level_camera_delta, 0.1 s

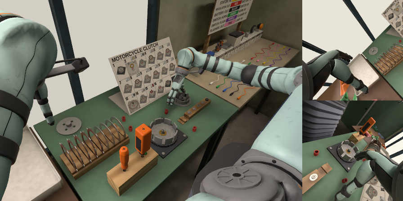R 159 591 715, 9 100 -4, -60 2 -80, 81, tips 13 -22 97, 18 96 100, 3 97 101. L -218 291 301, 0 100 0, 70 0 -72, 81, tips 13 10 103, 18 -89 104, 3 -89 105. Base. Camera 709, 4 65 76, 100 -6 0

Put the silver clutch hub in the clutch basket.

R520507544503524503500t500503502i500499500m500500500 L500500500 B500500500
